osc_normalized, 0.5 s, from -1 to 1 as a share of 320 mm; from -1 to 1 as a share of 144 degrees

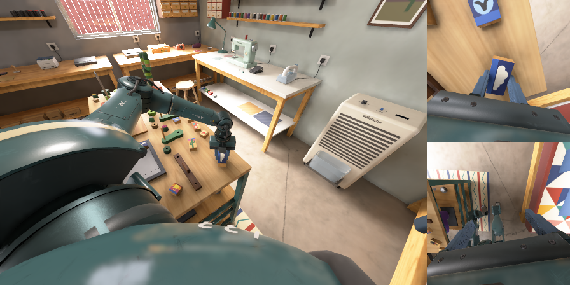R 356 -216 319, 0 0 -100, 0 -100 0, 110. L 463 306 35, 0 -1 -100, 60 -80 1, 39. Base. Head 39 44. Camera 93 52 563, 56 46 -69, 64 -77 0

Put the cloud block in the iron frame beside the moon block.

[0.000, 0.000, 0.000, 0.000, 0.000, 0.000, -1.00, -0.043, 0.057, 0.163, 0.000, -0.001, 0.014, 0.46, 0.000, 0.000, 0.000, 0.000, 0.000]
